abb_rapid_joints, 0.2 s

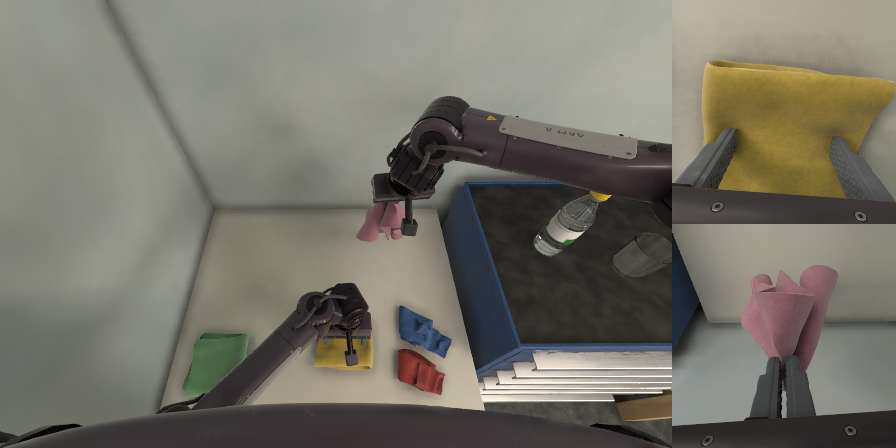R joints 85 35 -97 96 -66 -28 142, 579 -129 1105, 44 -1 -90, -7 100 -4, 4. L joints 6 -1 -39 71 -26 -78 64, 349 -24 827, -7 0 -100, 0 100 0, 81. Torso joints 941. Base. Head 0 54. Camera 130 -2 1642, 58 0 -82, 0 -100 0
T_ROB_R: MoveAbsJ [84.7,35.3,-96.9,95.8,-66.3,-28.2,141.6], vmax, fine, tool0;
T_ROB_R: g_MoveTo 4.0;
T_ROB_L: MoveAbsJ [5.5,-0.6,-39.1,71.1,-25.6,-77.7,63.6], vmax, fine, tool0;
T_ROB_L: g_MoveTo 80.8;
Set_torso [940.9];
Set_base [0.0,0.0,0.0];
Set_head [0.0,54.4];

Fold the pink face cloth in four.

T_ROB_R: MoveAbsJ [84.7,35.3,-96.9,95.8,-66.3,-28.3,141.8], vmax, fine, tool0;
T_ROB_R: g_MoveTo 1.6;
T_ROB_L: MoveAbsJ [3.0,0.5,-39.9,74.0,-25.3,-78.3,64.2], vmax, fine, tool0;
T_ROB_L: g_MoveTo 79.8;
Set_base [0.1,0.1,0.0];
